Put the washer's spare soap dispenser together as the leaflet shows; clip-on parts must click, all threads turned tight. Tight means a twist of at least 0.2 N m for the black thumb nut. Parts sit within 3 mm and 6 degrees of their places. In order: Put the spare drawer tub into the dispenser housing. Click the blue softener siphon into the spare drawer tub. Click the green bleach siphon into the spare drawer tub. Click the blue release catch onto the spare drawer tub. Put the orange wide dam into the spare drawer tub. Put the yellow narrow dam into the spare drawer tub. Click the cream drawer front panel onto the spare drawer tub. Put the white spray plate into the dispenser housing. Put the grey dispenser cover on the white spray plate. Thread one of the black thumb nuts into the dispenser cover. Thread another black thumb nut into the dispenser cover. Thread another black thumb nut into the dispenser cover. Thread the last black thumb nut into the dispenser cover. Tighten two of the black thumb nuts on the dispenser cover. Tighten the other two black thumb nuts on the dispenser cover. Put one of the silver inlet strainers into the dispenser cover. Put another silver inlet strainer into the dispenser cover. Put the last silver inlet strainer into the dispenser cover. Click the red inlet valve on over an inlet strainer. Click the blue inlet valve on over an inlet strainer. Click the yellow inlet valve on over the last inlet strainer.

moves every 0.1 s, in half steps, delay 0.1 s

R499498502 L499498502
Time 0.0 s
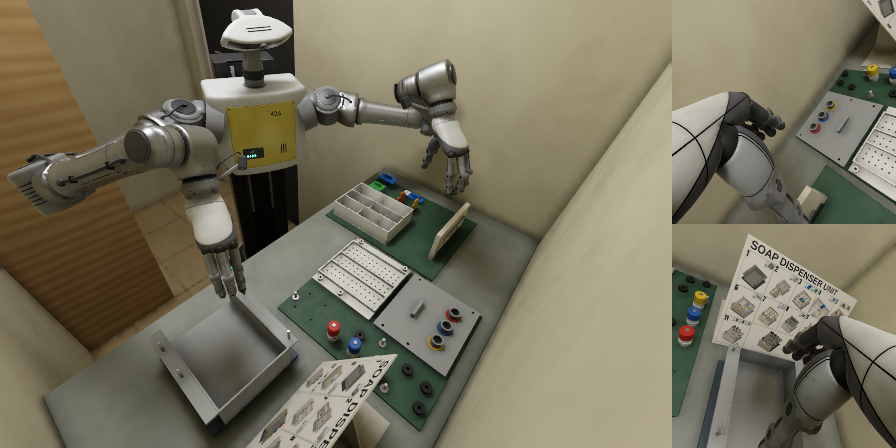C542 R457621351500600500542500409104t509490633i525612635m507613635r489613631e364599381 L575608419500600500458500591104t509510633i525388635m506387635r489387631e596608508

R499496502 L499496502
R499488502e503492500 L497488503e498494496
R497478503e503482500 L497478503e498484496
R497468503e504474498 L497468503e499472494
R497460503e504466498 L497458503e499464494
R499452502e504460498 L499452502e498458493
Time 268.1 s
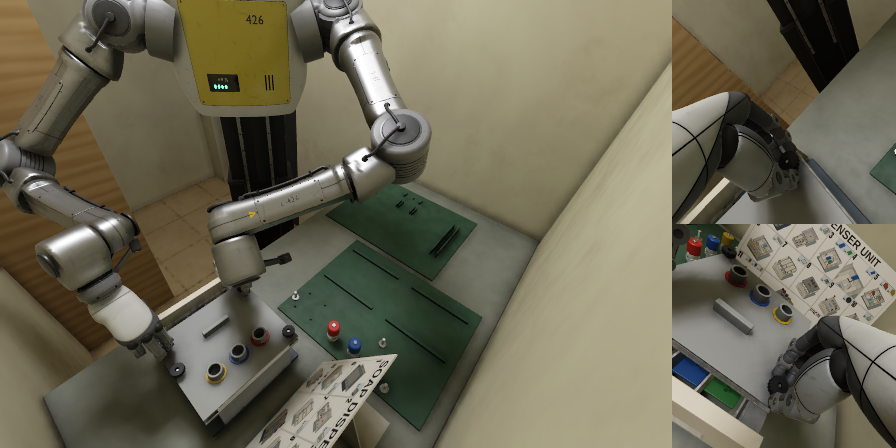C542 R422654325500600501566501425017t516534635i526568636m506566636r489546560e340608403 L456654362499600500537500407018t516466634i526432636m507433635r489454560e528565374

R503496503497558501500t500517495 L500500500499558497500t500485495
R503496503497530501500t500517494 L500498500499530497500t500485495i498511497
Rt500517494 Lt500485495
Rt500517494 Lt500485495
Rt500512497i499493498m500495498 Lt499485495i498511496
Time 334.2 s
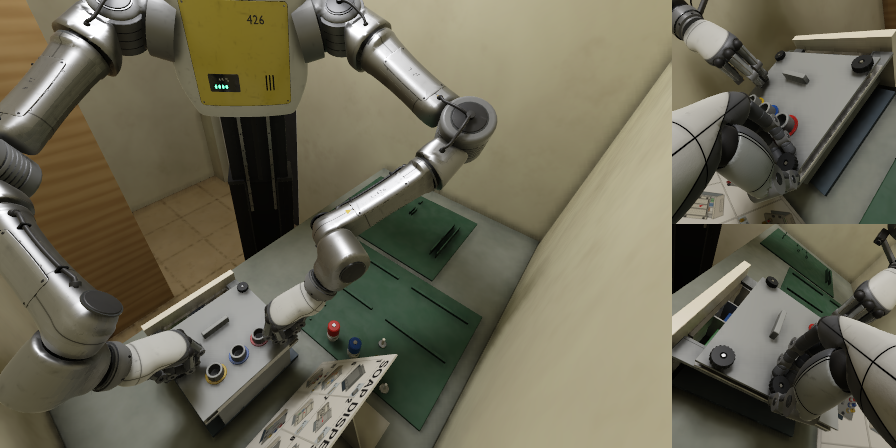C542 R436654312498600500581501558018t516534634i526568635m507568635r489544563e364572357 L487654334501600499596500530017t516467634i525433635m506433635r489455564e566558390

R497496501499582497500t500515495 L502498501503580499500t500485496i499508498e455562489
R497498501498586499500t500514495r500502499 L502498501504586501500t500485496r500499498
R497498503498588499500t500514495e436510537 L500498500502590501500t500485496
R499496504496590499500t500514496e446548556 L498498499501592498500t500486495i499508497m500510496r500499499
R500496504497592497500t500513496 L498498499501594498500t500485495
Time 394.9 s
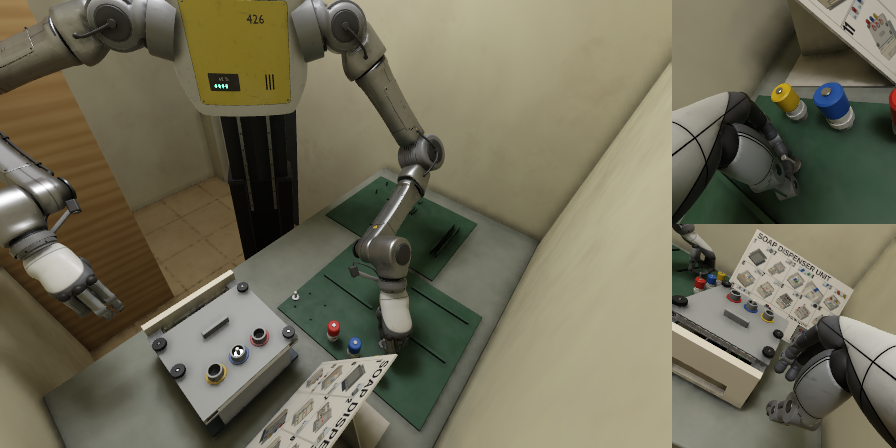C542 R396641338522598499574483435034t515526634i525576635m506575635r489543571e306569413 L544680343501600500481500598000t518459622i519439624m507453580r489457571e571609448

Lt500498499i500503498m500500499
L501496503t500494497i501505496m500500497r500500497
L501488503t501492496i502507496m500500496
L499474502t500493497i501506497r500500497
L489442500t500493498m500500497r500500497
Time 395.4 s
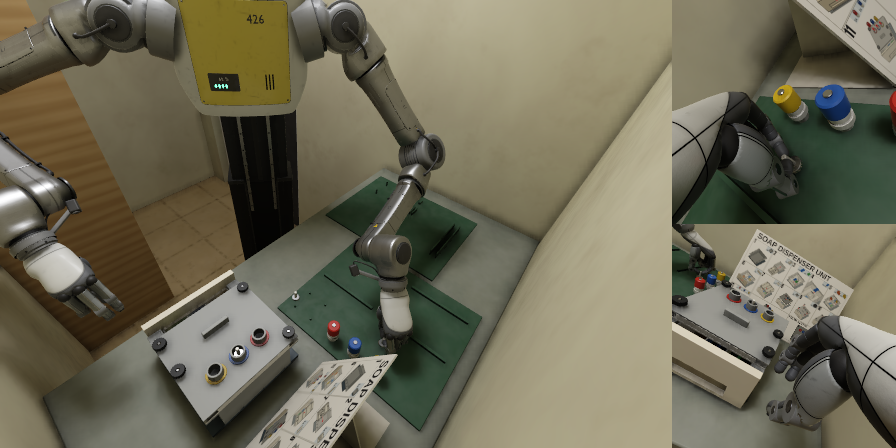C542 R396641338522598499574483435034t515526634i525576635m506575635r489543571e306569413 L544678343501600500481500598000t518458621i520440623m507453576r489457568e571608449

L477410498t500494498m500500497r500500497e524472482
L445390491t500494498m500500497r500499497e517476464
L411386486502502501500t500494498m500500497r500499497e494488444
L380394483502508501500e474498425
L362410478502516501500t500494498m500500497r500499497e457502412
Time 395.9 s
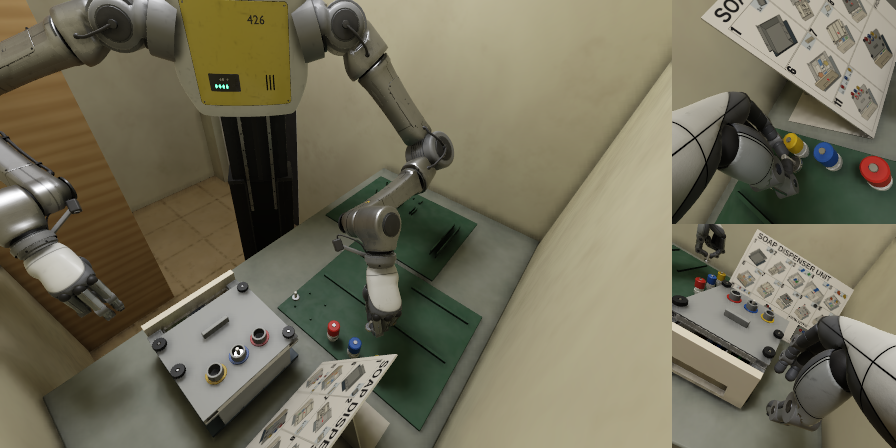C542 R396640339522598499574483435034t515526634i525576635m506575635r489543571e306569413 L526651340501600499483501598000t518458622i519440623m507453572r489456563e572604439

L356442478502522501500e443508411
L356470478502526501500t500494498m500499497r500499498e432512417
L358490479502526501500e425512423
L362496480501526503500e423508427
L375500483499524502500e430504438
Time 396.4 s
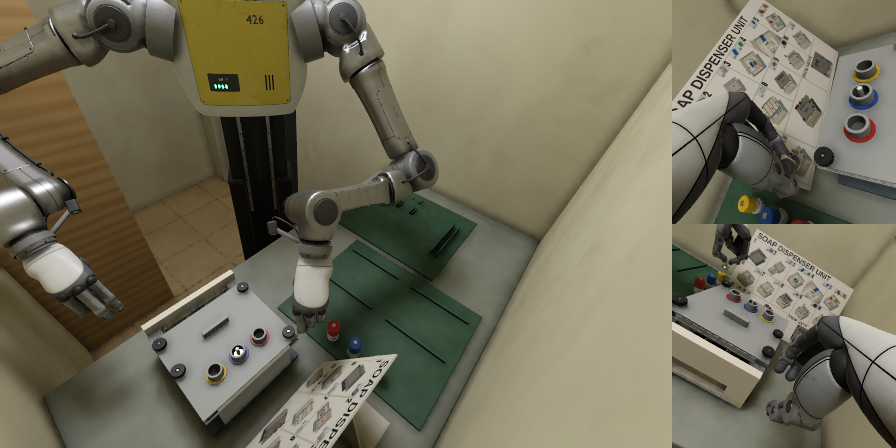C542 R396641338522598499574483435034t515526634i525576635m506575635r489543571e306569413 L488644334501600501505499600000t518458622i519440623m507452568r489454560e555607418

L398502486499520502500
L436510492499512502500
L468516498499506502500
L490512503
hold
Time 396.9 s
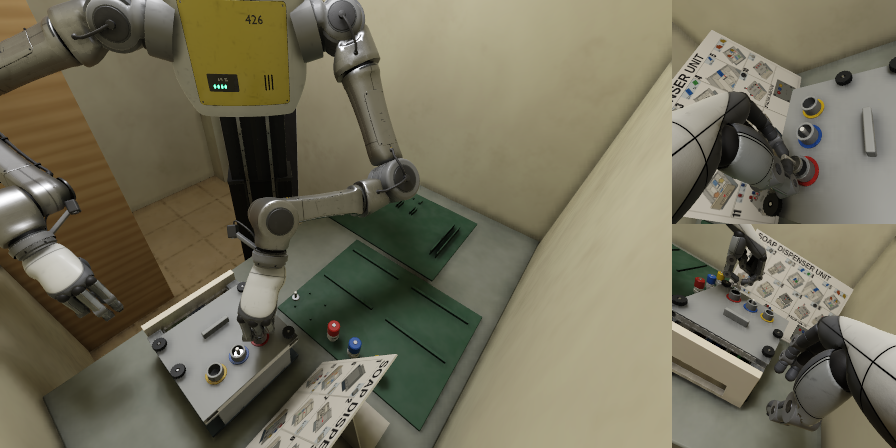C542 R396641338522598499574483435034t515526634i525576635m506575635r489543571e306569413 L472647331500600501515499599000t518458622i519440623m507452568r489454560e545608411

hold
hold
L504500501495500502500
L506500502490500503500
L505502504490500503500
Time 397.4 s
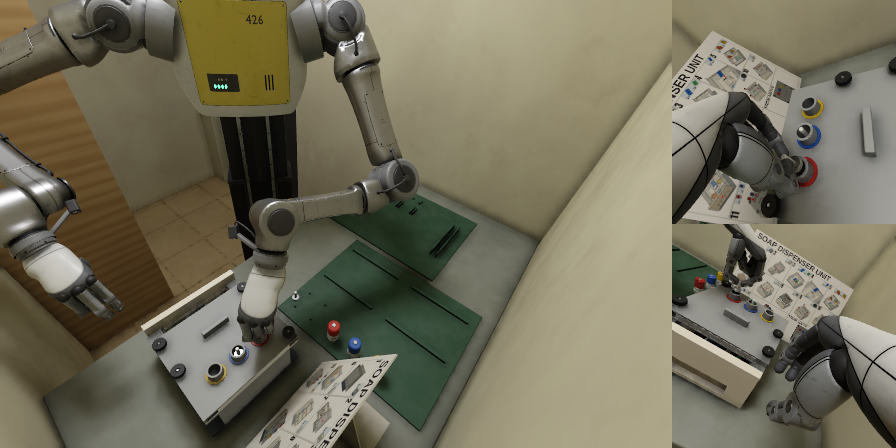C542 R396641338522598499574483435034t515526634i525576635m506575635r489543571e306569413 L472647331499600497515503599000t518458622i519440623m507452568r489454560e546609413

L503504503
L501508503
L501512503
L501514503
L501514503
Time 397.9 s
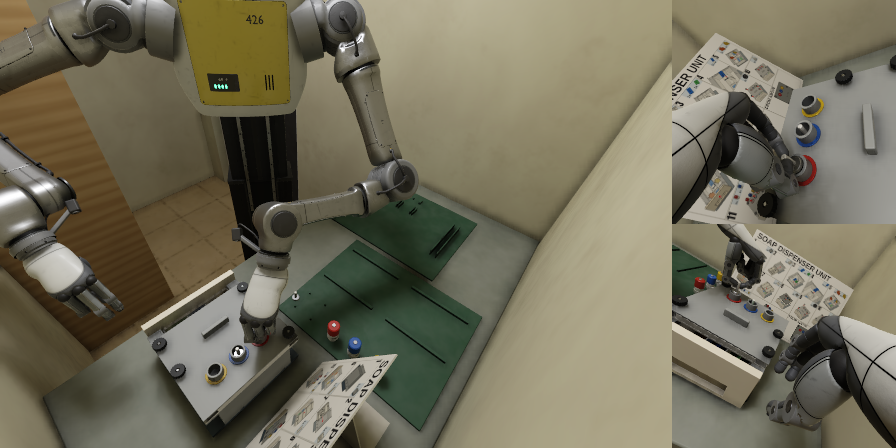C542 R396641338522598499574483435034t515526634i525576635m506575635r489543571e306569413 L473650331499600495515505599000t518458622i519440623m507452568r489454560e545610415

L501512503
L501510503
L501508503
L501506503t500493498i501506498m500499499r500499500
hold
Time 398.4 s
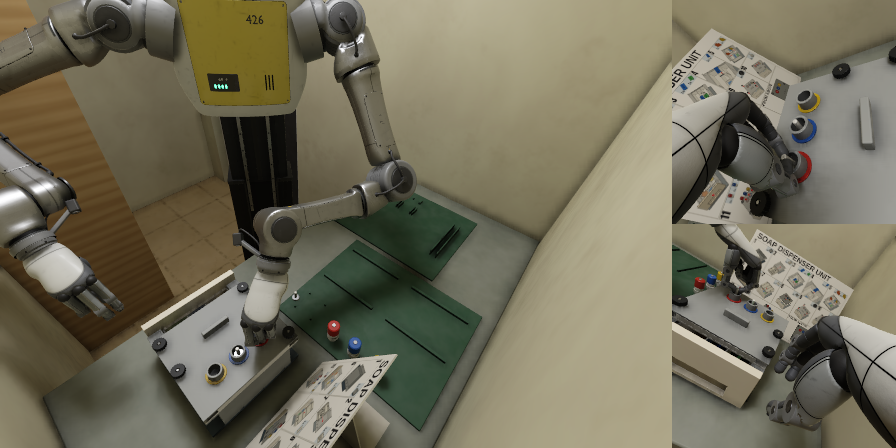C542 R396641338522598499574483435034t515526634i525576635m506575635r489543571e306569413 L472652331499600495515505599000t518458621i519440623m507452568r489454560e545611416

hold
hold
Lt500497499i501503499
Lt500500499i500501500
Lt500501500i500499500
hold
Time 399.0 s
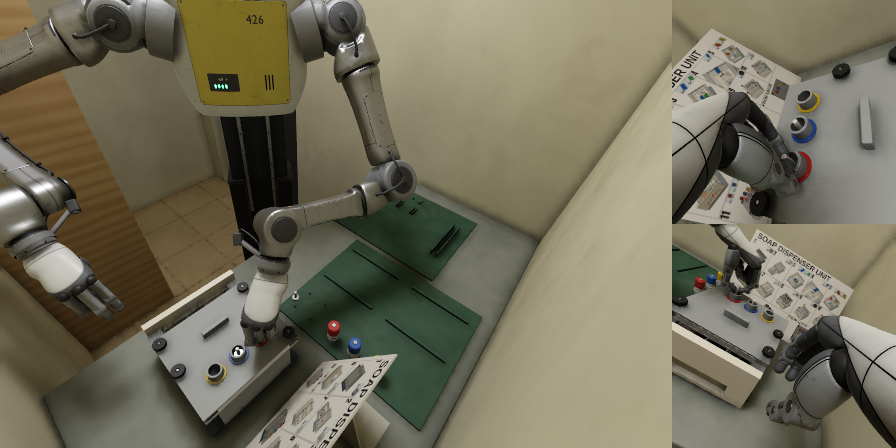C542 R396641338522598499574483435034t515526634i525576635m506575635r489543571e306569413 L472652331499600495515505599000t518459621i519440623m507451567r489453560e545611416

Lt500501500i500498500
Li500498500
Lt499506500i499494500m500500501
L501498503t498509501i498491501m500501506r500502505
L501486503t498510501i498491501m500502508r500503507
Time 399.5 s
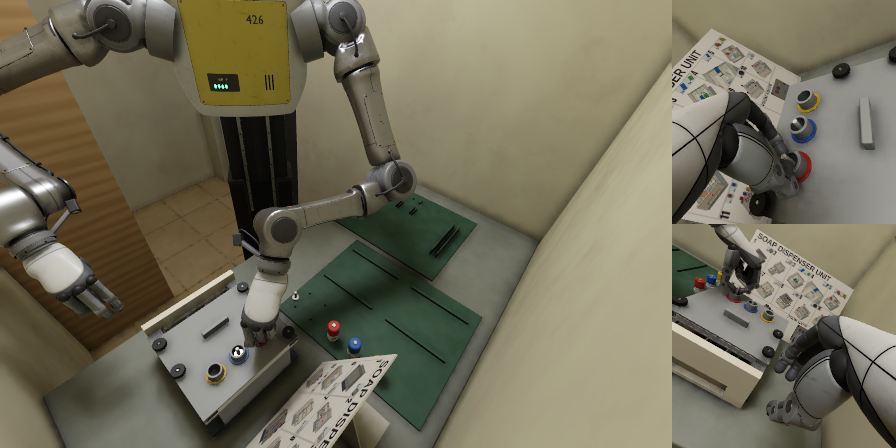C542 R396641338522598499574483435034t515526634i525576635m506575635r489543571e306569413 L472653331499600495515505599002t518462621i519436622m507451568r489453561e545611416

L504470506t499508501i499492501m500502508r500503507
L508454523501494498500t500502500i500499500m500500506r500501505
L515450544503486499500t500498500i500502500m500500504r500500504e512498507
L527484584504476500500i500503500e514520542
L539528619505466498500m500500502e512544584
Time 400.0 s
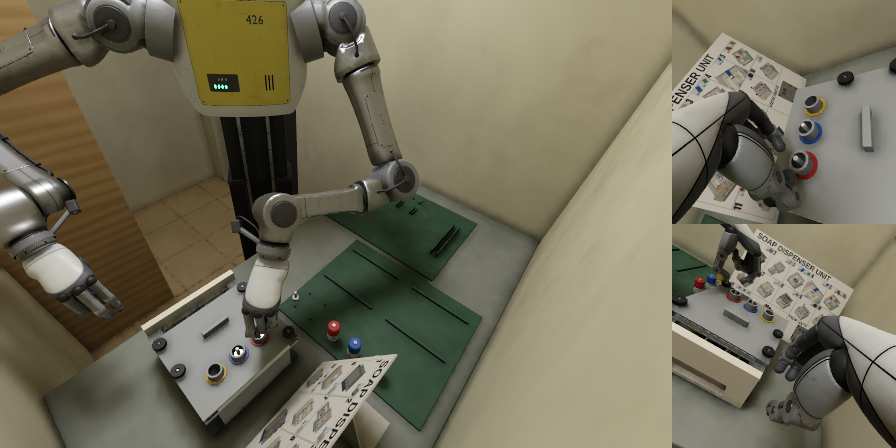C542 R396641338522598499574483435034t515526634i525576635m506575635r489543571e306569413 L475644340499600496505504600011t517468622i518430624m507453579r489457571e548612420

L545572638505464498500e509554620
L544598640505468498500i500501500e510548633
L540606623505476498500e512532623
L532598594503486499500e513518598
L519568555
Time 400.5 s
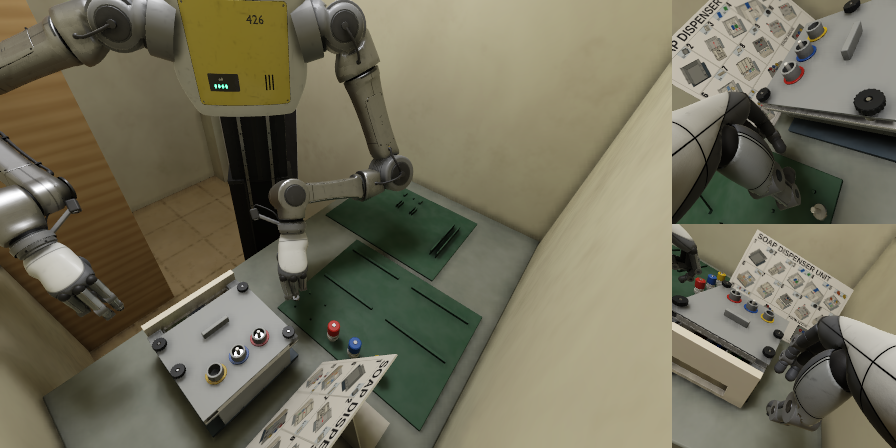C542 R396640339522598499574483435034t515526634i525576635m506575635r489543571e306569413 L485665370501600500482500598010t517468622i518431624m507453580r489457571e551622451

L508538524
L503514508
hold
hold
L501498503
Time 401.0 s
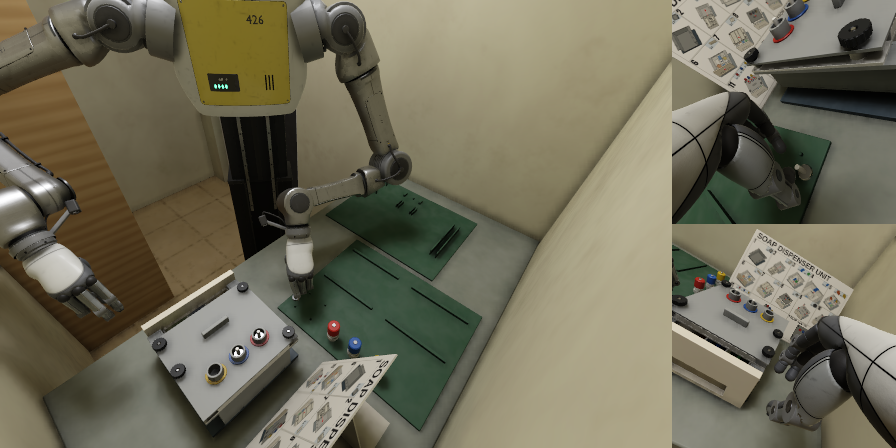C542 R396641338522598499574483435034t515526634i525576635m506575635r489543571e306569413 L487673375501600500480500598010t517468622i518431624m507453580r489457571e552623455

L501500503
L501504503
L500512504502500501500
L500524504
L501532503
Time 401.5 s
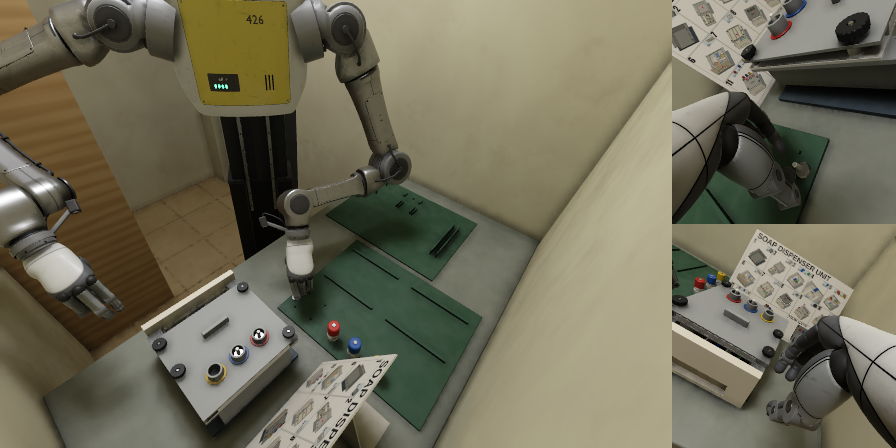C542 R396641338522598499574483435034t515526634i525576635m506575635r489543571e306569413 L487675375501600501480499598010t517468622i518431624m507453580r489457571e551623455

L502528501
L502518501
hold
hold
hold
